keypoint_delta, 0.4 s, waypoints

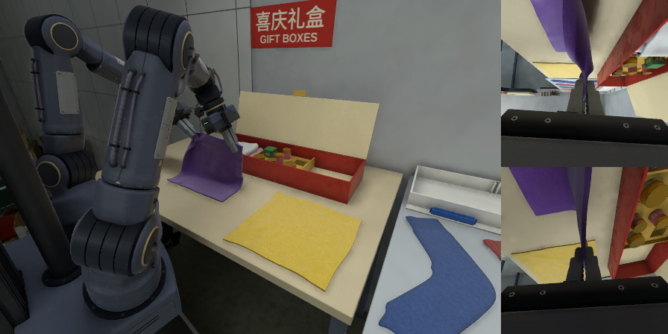R -54 283 724, 41 90 -14, 58 -14 81, 3. L -208 271 834, 67 61 -43, 58 -7 81, 5. Base. Camera 433, -1 44 90, 100 3 0

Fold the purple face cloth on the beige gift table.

R523525528495501499490503491 L520523527493506494498504502 B500500500
